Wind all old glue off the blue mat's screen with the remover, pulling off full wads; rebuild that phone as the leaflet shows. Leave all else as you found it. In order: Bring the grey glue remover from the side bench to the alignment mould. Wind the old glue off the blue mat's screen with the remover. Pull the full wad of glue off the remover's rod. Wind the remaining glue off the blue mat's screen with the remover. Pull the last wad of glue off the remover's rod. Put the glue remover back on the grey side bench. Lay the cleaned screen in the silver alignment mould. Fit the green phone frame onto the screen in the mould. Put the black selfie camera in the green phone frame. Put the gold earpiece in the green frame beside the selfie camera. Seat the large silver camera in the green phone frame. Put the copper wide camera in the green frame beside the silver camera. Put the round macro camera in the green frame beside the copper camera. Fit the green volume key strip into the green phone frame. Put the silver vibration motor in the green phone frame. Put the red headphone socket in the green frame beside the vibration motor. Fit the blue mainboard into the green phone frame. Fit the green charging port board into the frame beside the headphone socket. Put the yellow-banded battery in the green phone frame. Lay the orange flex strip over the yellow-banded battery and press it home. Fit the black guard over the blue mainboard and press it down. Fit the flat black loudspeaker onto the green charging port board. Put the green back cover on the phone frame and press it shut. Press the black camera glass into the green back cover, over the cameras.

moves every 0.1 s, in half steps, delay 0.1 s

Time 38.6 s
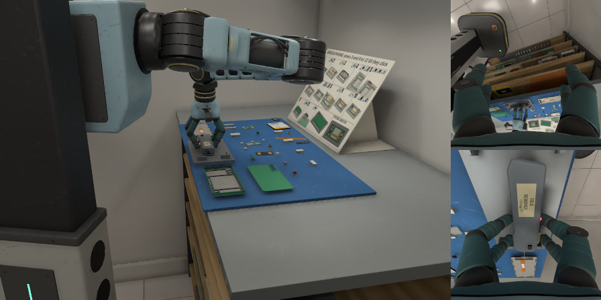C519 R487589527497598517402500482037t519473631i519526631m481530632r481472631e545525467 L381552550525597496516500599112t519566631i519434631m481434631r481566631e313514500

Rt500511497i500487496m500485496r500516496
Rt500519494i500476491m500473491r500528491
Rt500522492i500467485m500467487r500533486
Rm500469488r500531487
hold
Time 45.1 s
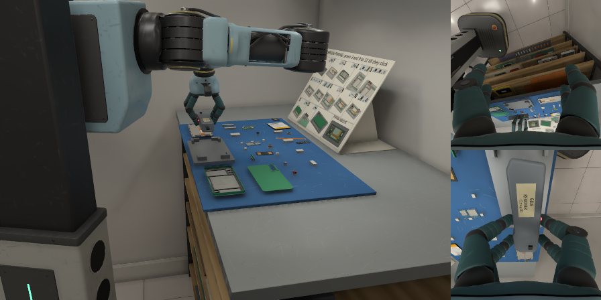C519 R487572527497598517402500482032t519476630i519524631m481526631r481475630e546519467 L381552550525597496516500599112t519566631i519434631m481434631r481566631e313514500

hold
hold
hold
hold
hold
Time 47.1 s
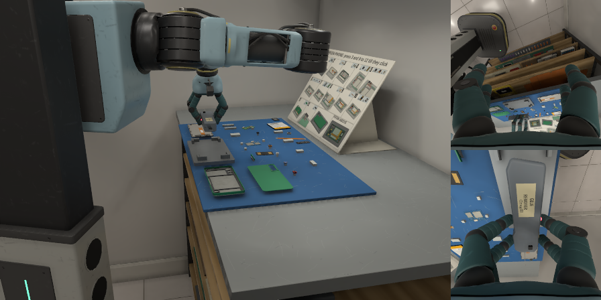C519 R490572527498598518401500487031t519476630i519524631m481526631r481475630e546519466 L386552556525597495522499598112t519566631i519434631m481434631r481566631e314514508

B537522436
B535521440
B528518451
B518512468
B509506484
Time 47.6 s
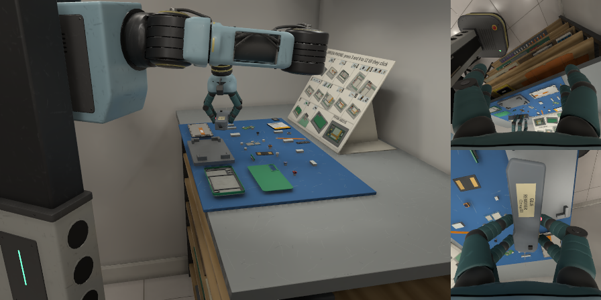C519 R501572532501599517400500507031t519476630i519524631m481526631r481475630e544519459 L404553581523597489541500591112t519566631i519434631m481434631r481566631e325514547

B507507485
B513515470
B522524452
B529530440
R498502510497500499500 B531531437
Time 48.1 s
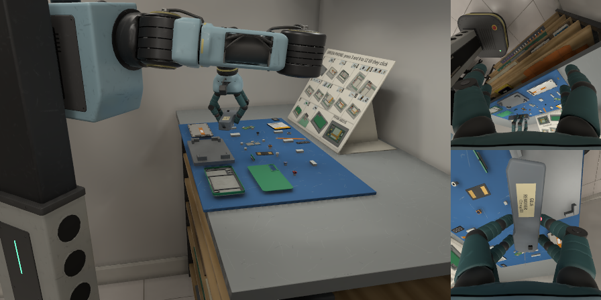C519 R505572530503598518402500518031t519476630i519524631m481526631r481475630e540519455 L415552589522597488551500586112t519566631i519434631m481434631r481566631e332514565

B528529441
B522524452
Ri500467484r500531486 B514515469
hold
hold
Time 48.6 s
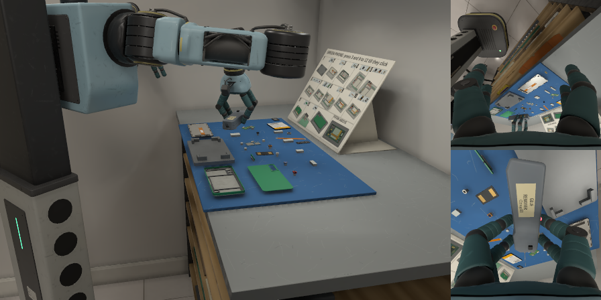C519 R511572531506599516406500534031t519476630i519524631m481526631r481475630e532519449 L431553605520597483564500577112t519566631i519434631m481434631r481566631e347514595

hold
hold
R499498503
hold
hold
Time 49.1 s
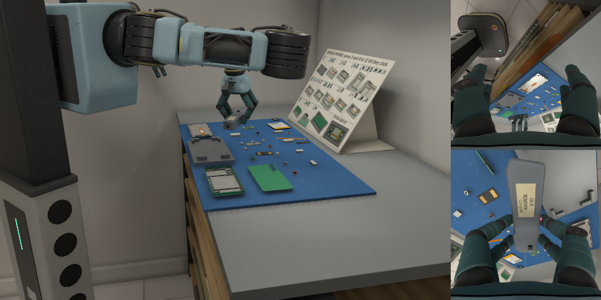C519 R511572530506599516406500534031t519476630i519524631m481526631r481475630e532519449 L431552604520597484564500577112t519566631i519434631m481434631r481566631e348514595

hold
hold
hold
hold
hold
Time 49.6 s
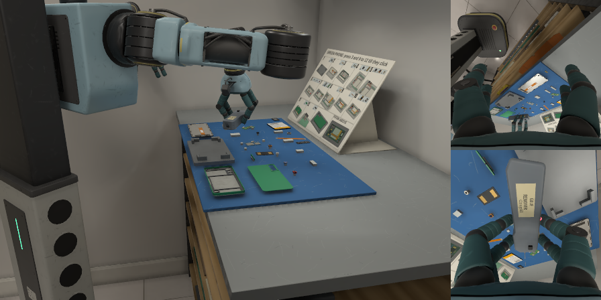C519 R511572530506599516406500534031t519476630i519524631m481526631r481475630e532519449 L431552604520597484564500577112t519566631i519434631m481434631r481566631e347514595

hold
hold
hold
hold
hold
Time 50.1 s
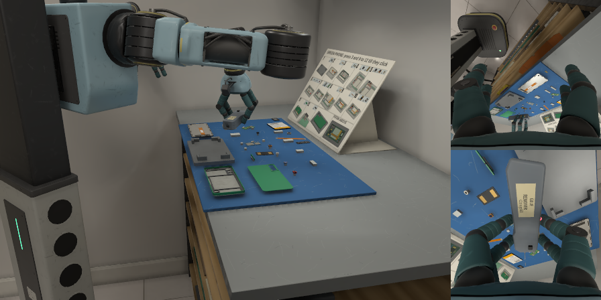C519 R511572530506599516406500534031t519476630i519524631m481526631r481475630e532519449 L431552604520597484564500577112t519566631i519434631m481434631r481566631e348514595

hold
hold
hold
hold
hold
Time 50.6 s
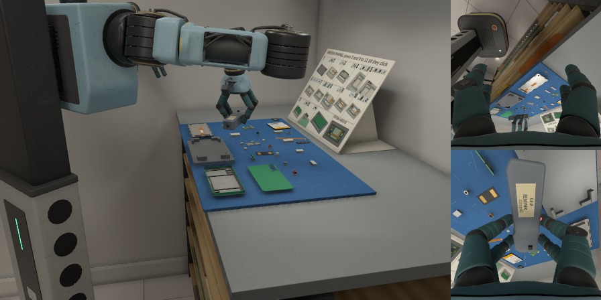C519 R511572530506599516406500534031t519476630i519524631m481526631r481475630e532519449 L431552604520597484564500577112t519566631i519434631m481434631r481566631e348514595

hold
R495498498496494500500 L515506491500506500500t500493500i500507500m500507500r500493500
R492496497493486499500 L533512480503514501500t500488500i500512500m500512500r500488500
R488496499487474500500 L556522469504524503500t500488500i500512500m500512500r500488500
R486494498484466499500 L576528460506532504500t500489500i500511500m500511500r500489500
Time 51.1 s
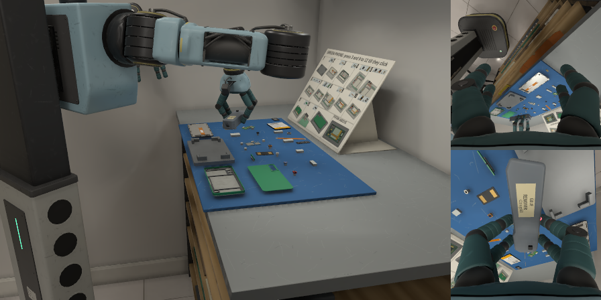C519 R510572530506599514405501530031t519476630i519524631m481526631r481475630e532519450 L434554602519597483567500574098t519557631i519442631m481442631r481558631e350515596

R482494500480460500500 L591534453506538504500t500496501i500506501m500506501r500494501
R479494499479458499500 L599536447506542504500t500485501i500523501m500523501r500477501
R479494499478456499500 L602538445507542501500t500497500i500504500m500504500r500496500
R477492498478454499500 L603538442507544501500t500485499i500522498m500522498r500478498
R477492498478454499500 L605538442507544501500t500505498i500492498m500492498r500508498
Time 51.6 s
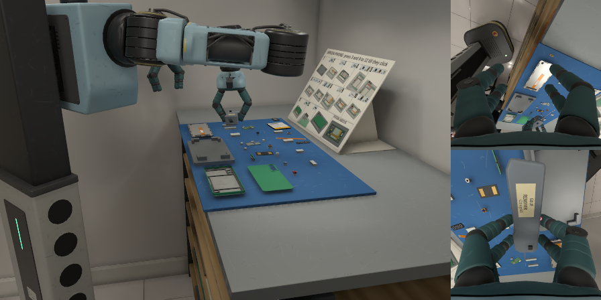C519 R507571530504600501400504502031t519476630i519524631m481526631r481475630e532519457 L453561593511598483585500553068t519543632i519459632m481459632r481541632e369518600

R477492498478454499500 L603538442508544503500t500506499i500491499m500491499r500509499
R477494498477456498500 L599536447508540503500
R477494498477456498500 L590534451507538501500
R477494498479458499500e492490548 L572528461506530499500
R479494499481460498500e492484544 L554520470504524498500
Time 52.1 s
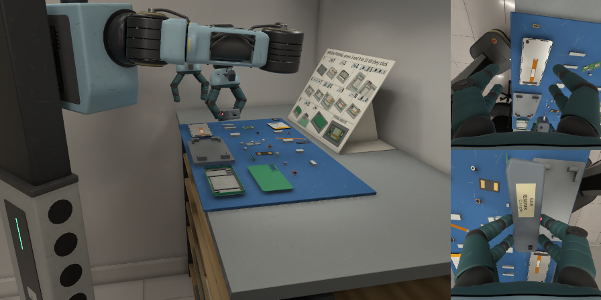C519 R503570530506599486405502469031t519476630i519524631m481526631r481475630e531519467 L473569582503599485597501526079t519547631i519453631m481453631r481547631e393520596

R482494500484468499500e492476539 L531510481504514498500
R484494499487476500500e493478532 L513504490
R491496500493486499500
hold
R497498499
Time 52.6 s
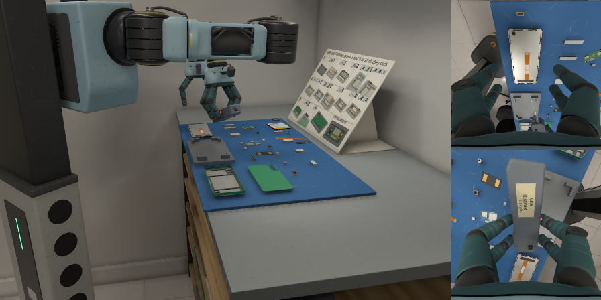C519 R500569529510597479412499452031t519476630i519524631m481526631r481475630e530515474 L479571579502599486598500518079t519548631i519452631m481452631r481548631e401520593

hold
hold
hold
hold
hold
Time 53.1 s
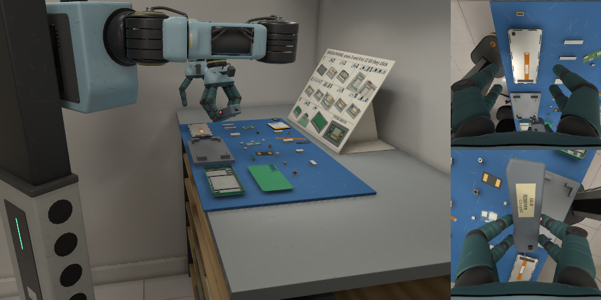C519 R500569529511597479413499451031t519476630i519524631m481526631r481475630e530515474 L479571579502599486598500518079t519548631i519452631m481452631r481548631e401521593

hold
hold
hold
hold
hold
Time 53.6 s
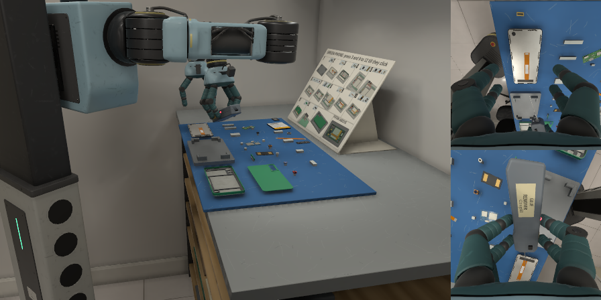C519 R500569529511597479413499451031t519476630i519524631m481526631r481475630e530515474 L479571579502599486598500518079t519548631i519452631m481452631r481548631e401521593

hold
hold
hold
hold
hold
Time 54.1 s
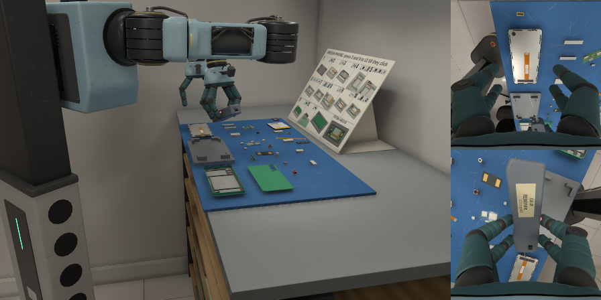C519 R500569529511597479413499451031t519476630i519524631m481526631r481475630e530515474 L479571579502599486598500518079t519548631i519452631m481452631r481548631e401521593

hold
hold
hold
hold
hold
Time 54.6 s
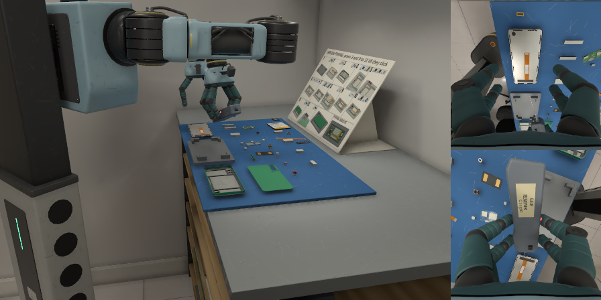C519 R500569529511597479413499451031t519476630i519524631m481526631r481475630e530515474 L479571579502599486598500518079t519548631i519452631m481452631r481548631e401521593

hold
hold
hold
hold
hold
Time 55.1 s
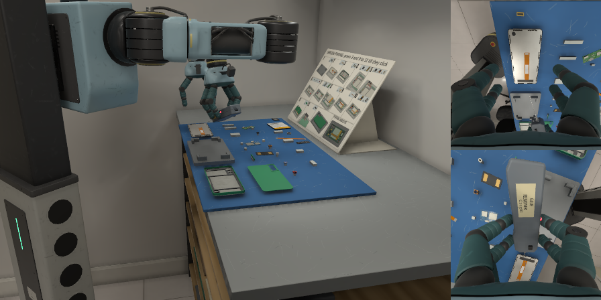C519 R500569529511597479413499451031t519476630i519524631m481526631r481475630e530515474 L479571579502599486598500518079t519548631i519452631m481452631r481548631e401521593

hold
hold
hold
hold
hold
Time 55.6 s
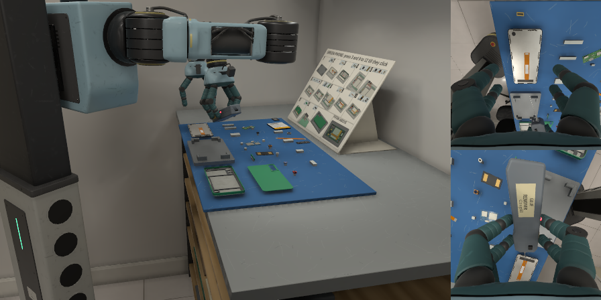C519 R500569529511597479413499451031t519476630i519524631m481526631r481475630e530515474 L479571579502599486598500518079t519548631i519452631m481452631r481548631e401521593

hold
hold
hold
hold
hold
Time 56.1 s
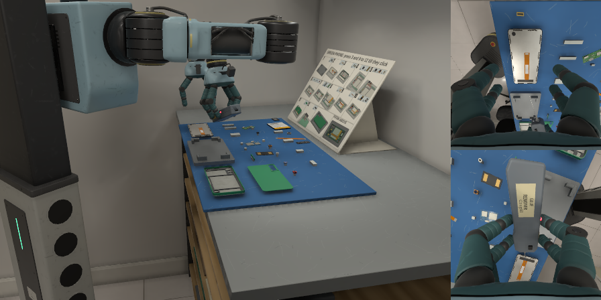C519 R500569529511597479413499451031t519476630i519524631m481526631r481475630e530515474 L479571579502599486598500518079t519548631i519452631m481452631r481548631e401521593

hold
hold
hold
hold
hold
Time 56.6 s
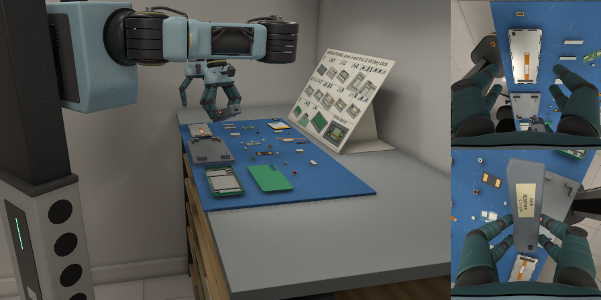C519 R500569529511597479413499451031t519476630i519524631m481526631r481475630e530515474 L479571579502599486598500518079t519548631i519452631m481452631r481548631e401521593

hold
Rr500532485
hold
hold
hold
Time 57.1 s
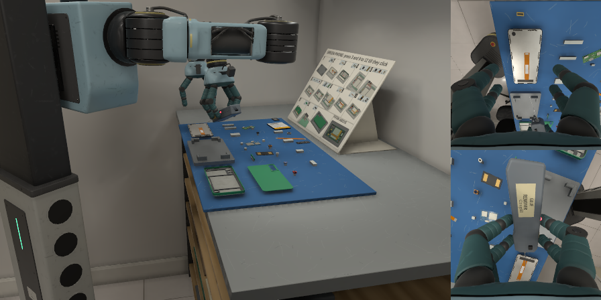C519 R500569529511597479413499451031t519476630i519524631m481526631r481475630e530515474 L479571579502599486598500518079t519548631i519452631m481452631r481548631e401521593

hold
hold
hold
hold
hold
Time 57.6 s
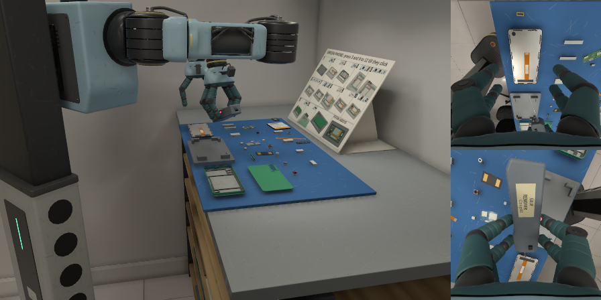C519 R500569529511597479413499451031t519476630i519524631m481526631r481475630e530515474 L479571579502599486598500518079t519548631i519452631m481452631r481548631e401521593

hold
hold
hold
hold
hold
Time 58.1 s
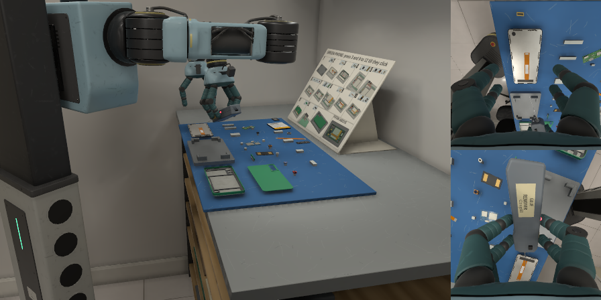C519 R500569529511597479413499451031t519476630i519524631m481526631r481475630e530515474 L479571579502599486598500518079t519548631i519452631m481452631r481548631e401521593

hold
hold
hold
hold
hold
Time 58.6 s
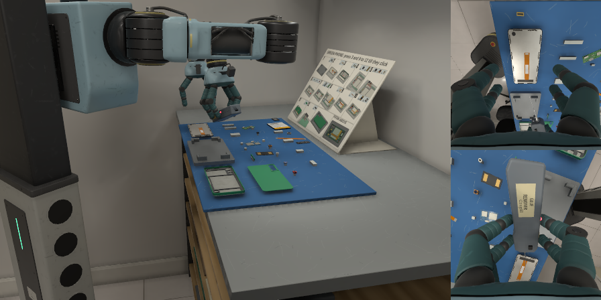C519 R500569529511597479413499451031t519476630i519524631m481526631r481475630e530515474 L479571579502599486598500518079t519548631i519452631m481452631r481548631e401521593

hold
hold
hold
hold
hold
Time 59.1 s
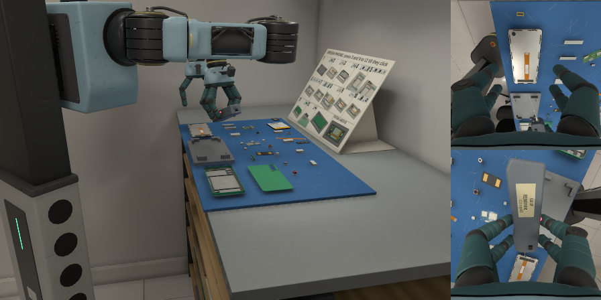C519 R500569529511597479413499451031t519476630i519524631m481526631r481475630e530515474 L479571579502599486598500518079t519548631i519452631m481452631r481548631e401521593

hold
hold
hold
hold
hold
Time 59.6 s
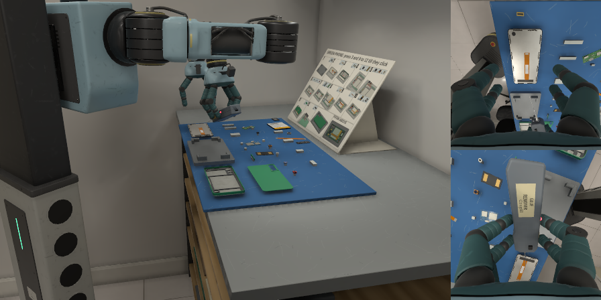C519 R500569529511597479413499451031t519476630i519524631m481526631r481475630e530515474 L479571579502599486598500518079t519548631i519452631m481452631r481548631e401521593

hold
hold
hold
hold
hold
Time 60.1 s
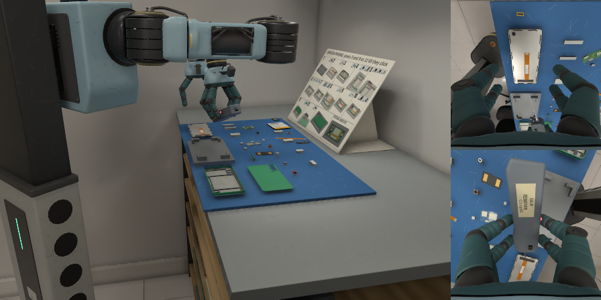C519 R500569529511597479413499451031t519476630i519524631m481526631r481475630e530515474 L479571579502599486598500518079t519548631i519452631m481452631r481548631e401521593

hold
hold
hold
hold
hold
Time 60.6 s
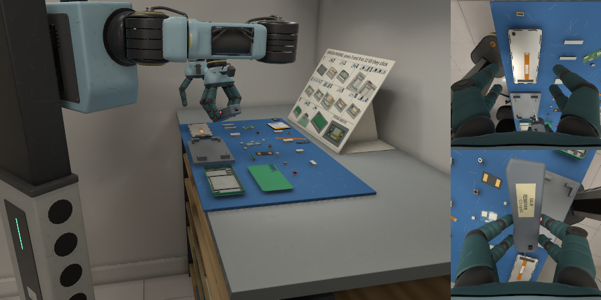C519 R500569529511597479413499451031t519476630i519524631m481526631r481475630e530515474 L479571579502599486598500518079t519548631i519452631m481452631r481548631e401521593

Rt500518495
hold
hold
hold
hold
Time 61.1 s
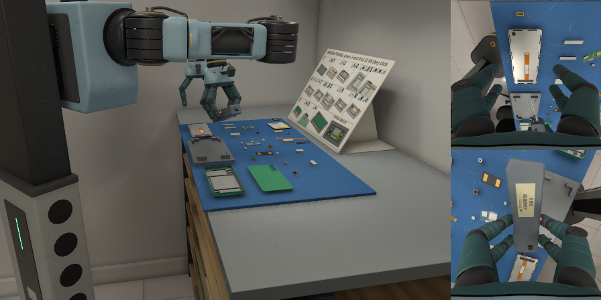C519 R500569529511597479413499451031t519476631i519524631m481526631r481475630e530515474 L479571579502599486598500518079t519548631i519452631m481452631r481548631e401521593

hold
hold
hold
hold
hold
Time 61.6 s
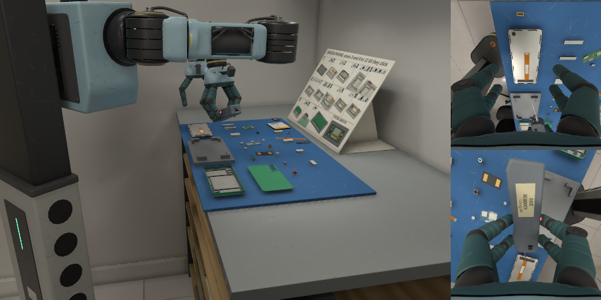C519 R500569529511597479413499451031t519476631i519524631m481526631r481475630e530515474 L479571579502599486598500518079t519548631i519452631m481452631r481548631e401521593

hold
hold
hold
hold
hold
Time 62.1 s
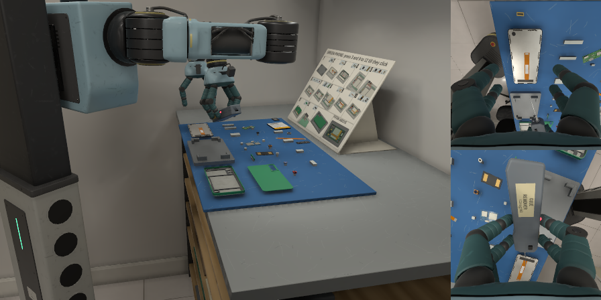C519 R500569529511597479413499451031t519476631i519524631m481526631r481475630e530515474 L479571579502599486598500518079t519548631i519452631m481452631r481548631e401521593

hold
hold
hold
hold
hold
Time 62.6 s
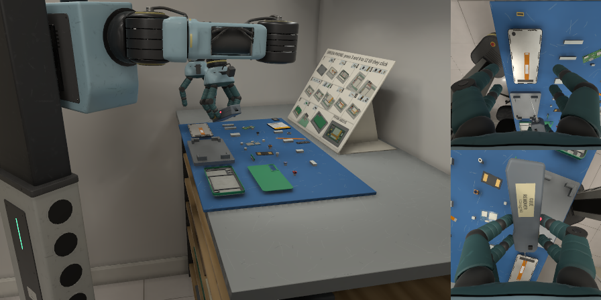C519 R500569529511597479413499451031t519476631i519524631m481526631r481475630e530515474 L479571579502599486598500518079t519548631i519452631m481452631r481548631e401521593

hold
hold
hold
hold
hold
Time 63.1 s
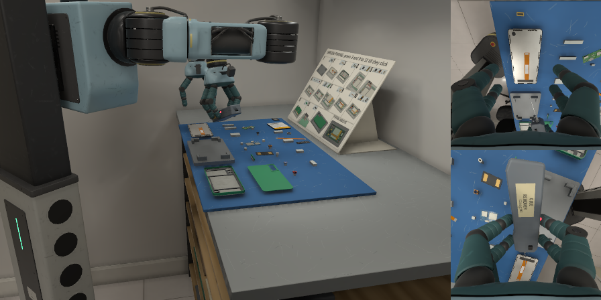C519 R500569529511597479413499451031t519476631i519524631m481526631r481475630e530515474 L479571579502599486598500518079t519548631i519452631m481452631r481548631e401521593

hold
hold
hold
hold
hold
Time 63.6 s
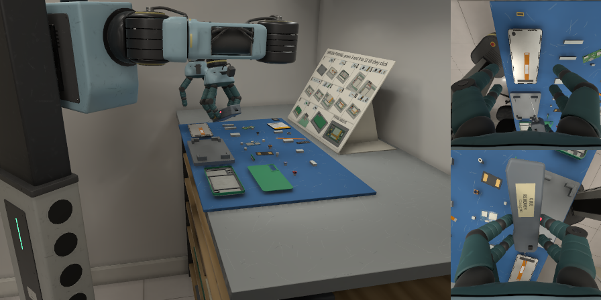C519 R500569529511597479413499451031t519476631i519524631m481526631r481475630e530515474 L479571579502599486598500518079t519548631i519452631m481452631r481548631e401521593

hold
hold
hold
hold
hold
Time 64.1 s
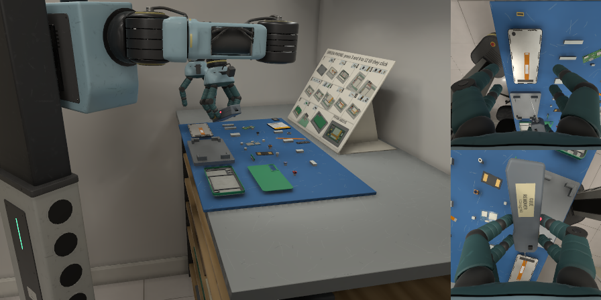C519 R500569529511597479413499451031t519476631i519524631m481526631r481475630e530515474 L479571579502599486598500518079t519548631i519452631m481452631r481548631e401521593

hold
hold
hold
hold
hold
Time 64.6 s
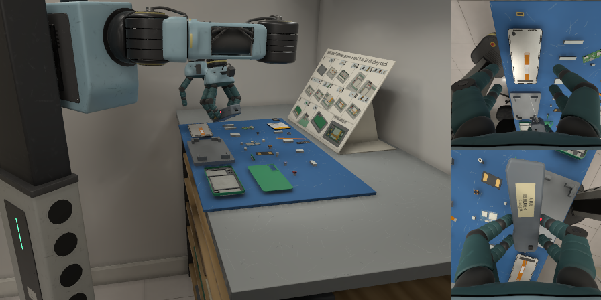C519 R500569529511597479413499451031t519476631i519524631m481526631r481475630e530515474 L479571579502599486598500518079t519548631i519452631m481452631r481548631e401521593

hold
hold
hold
hold
hold
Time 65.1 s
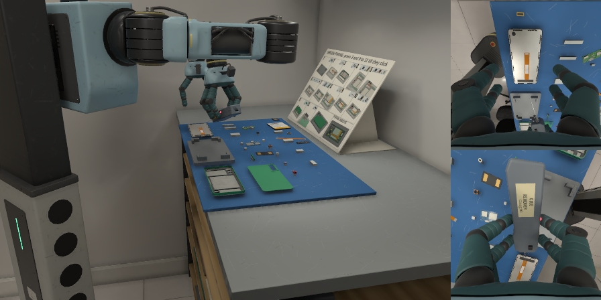C519 R500569529511597479413499451031t519476631i519524631m481526631r481475630e530515474 L479571579502599486598500518079t519548631i519452631m481452631r481548631e401521593

hold
hold
hold
hold
hold
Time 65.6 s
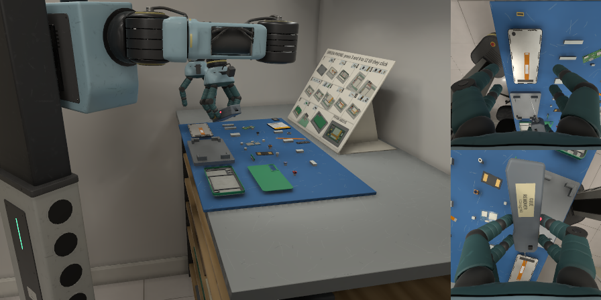C519 R500569529511597479413499451031t519476631i519524631m481526631r481475630e530515474 L479571579502599486598500518079t519548631i519452631m481452631r481548631e401521593

hold
hold
hold
hold
hold
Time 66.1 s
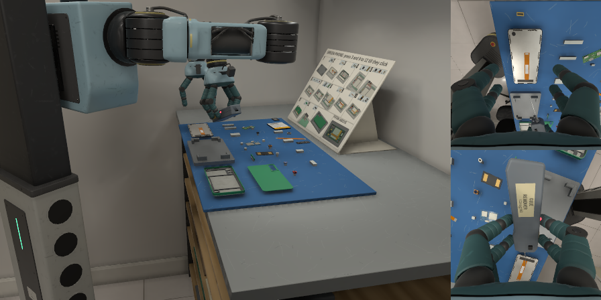C519 R500569529511597479413499451031t519476631i519524631m481526631r481475630e530515474 L479571579502599486598500518079t519548631i519452631m481452631r481548631e401521593

hold
hold
hold
hold
hold
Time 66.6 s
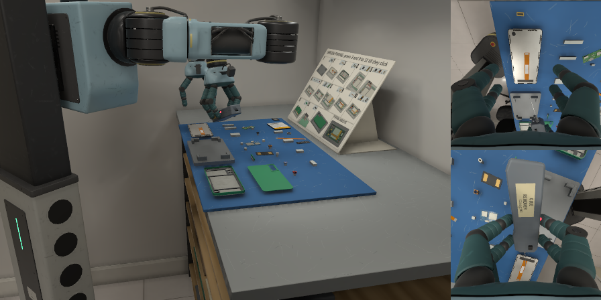C519 R500569529511597479413499451031t519476631i519524631m481526631r481475630e530515474 L479571579502599486598500518079t519548631i519452631m481452631r481548631e401521593

hold
hold
Rt500519494m500470489 Lt500499500i500501500m500501500r500499500
Lt500495500i500504500m500504500r500496500
hold
